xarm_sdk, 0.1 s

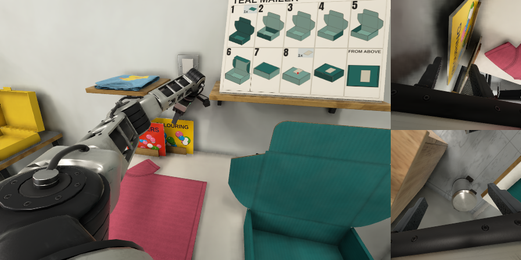R 312 -255 928, 0 0 -100, 0 100 0, 110. L 452 662 981, -10 49 -86, -81 -54 -22, 51. Base. Head 52 28. Camera 96 72 1281, 54 70 -47, 79 -61 0
right.set_servo_cartesian([312.2, -255.0, 928.2, 180.0, 0.0, 180.0])
right.set_gripper_position(850)
left.set_servo_cartesian([452.5, 661.9, 981.4, -165.7, 26.9, -49.6])
left.set_gripper_position(390)
base.move(0.0, 0.0, 0.0)
head.move(52.1, 28.0)

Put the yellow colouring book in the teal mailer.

left.set_servo_cartesian([452.3, 663.3, 976.4, -165.7, 26.9, -49.6])
head.move(52.0, 28.0)
